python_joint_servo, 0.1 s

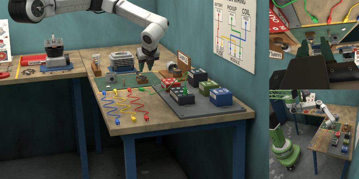R joints -36 91 111 88 -66 -97 38, 836 86 132, 7 62 -78, -100 6 -4, 32. Torso joints 458. Base. Camera 144 -1731 631, 32 90 -30, 94 -34 -5
arm.servo_j([-0.632, 1.592, 1.945, 1.535, -1.145, -1.693, 0.670])
arm.gripper.move(0.032)
torso.move(0.458)
base.move(0.000, 0.000, 0.000)

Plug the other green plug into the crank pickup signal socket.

arm.servo_j([-0.630, 1.590, 1.949, 1.517, -1.168, -1.728, 0.671])
